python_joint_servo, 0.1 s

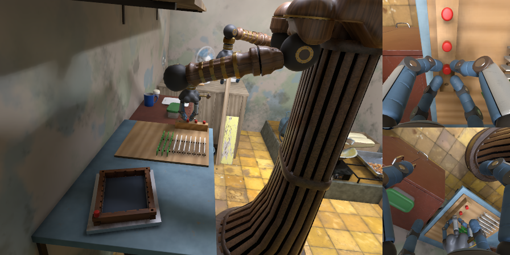R joints 97 83 -85 146 90 -98 -42, 372 -413 297, 0 0 -100, 0 100 0, 157, tips 0 -89 179, 89 0 179, 0 88 179, -88 0 179. L joints 5 72 -98 94 71 -84 56, 534 -178 87, 0 0 -100, -81 59 0, 27, tips 0 23 179, 23 0 178, 0 -23 179, -24 1 179. Torso joints 456. Base. Camera 262 1150 665, 17 -89 -43, -97 -22 8
right.servo_j([1.698, 1.450, -1.492, 2.544, 1.567, -1.714, -0.729])
right.gripper.move(0.157)
right.move_thumb(0.000, -0.089, 0.179)
right.move_index(0.089, 0.000, 0.179)
right.move_middle(0.000, 0.088, 0.179)
right.move_ring(-0.088, 0.000, 0.179)
left.servo_j([0.084, 1.250, -1.703, 1.648, 1.236, -1.469, 0.977])
left.gripper.move(0.027)
left.move_thumb(0.000, 0.023, 0.179)
left.move_index(0.023, 0.000, 0.178)
left.move_middle(0.000, -0.023, 0.179)
left.move_ring(-0.024, 0.001, 0.179)
torso.move(0.456)
base.move(0.000, 0.000, 0.000)

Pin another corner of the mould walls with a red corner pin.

right.gripper.move(0.158)
right.move_thumb(0.000, -0.089, 0.180)
left.servo_j([0.084, 1.234, -1.714, 1.638, 1.218, -1.456, 0.972])
left.gripper.move(0.022)
left.move_thumb(0.000, 0.019, 0.179)
left.move_index(0.020, 0.000, 0.178)
left.move_middle(0.000, -0.020, 0.179)
left.move_ring(-0.021, 0.000, 0.179)
